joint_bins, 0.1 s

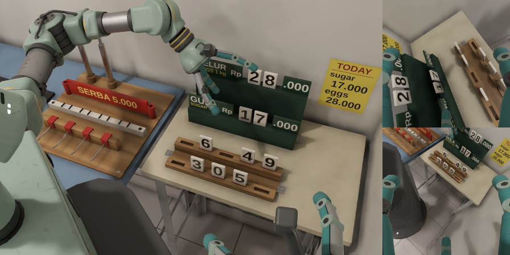R joints 24 131 -4 136 -22 50 -140, 297 -208 415, 32 68 -66, 79 -58 -21, 142, tips 0 -82 147, 71 41 147, -71 41 147. L joints 84 63 -75 107 121 -65 91, 543 220 245, 38 -62 -69, -84 -54 1, 142, tips 0 83 146, 71 -41 146, -71 -41 146. Torso joints 368. Base. Camera 131 -311 836, 33 59 -74, 84 -54 -5

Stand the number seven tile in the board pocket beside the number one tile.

128 128 128 128 128 128 128 255 128 128 128 128 128 128 128 128 128 129 130 128 132 128 128 131 255 128 128 128 128 128 128 128 128 128 128 128 128 128
